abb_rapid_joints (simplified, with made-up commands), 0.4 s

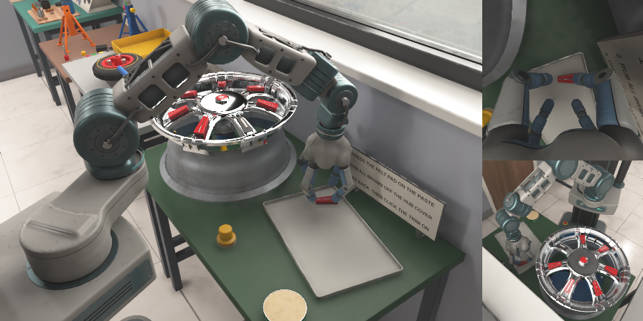R joints -17 54 49 84 -5 50 65, 587 -204 59, 0 7 -100, -15 -99 -7, 58, tips 0 -38 157, 38 0 157, 0 39 158, -38 0 157. Torso joints 445. Base. Camera -168 -602 747, 62 53 -58, 61 -79 -7
MoveAbsJ [-16.6,53.7,48.6,83.9,-5.0,49.6,65.3], v10, fine, tool0;
g_MoveTo 57.6;
Set_thumb [0.0,-37.7,157.4];
Set_index [38.3,0.0,157.3];
Set_middle [0.0,38.9,157.6];
Set_ring [-37.9,0.0,157.3];
Set_torso [445.2];
Set_base [0.0,0.0,0.0];

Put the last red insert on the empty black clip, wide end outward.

MoveAbsJ [-18.1,53.2,48.6,83.9,-0.2,47.6,67.6], v20, fine, tool0;
g_MoveTo 56.6;
Set_thumb [0.0,-37.0,157.1];
Set_index [38.4,0.0,157.3];
Set_middle [0.0,38.2,157.4];
Set_ring [-37.5,0.0,157.1];
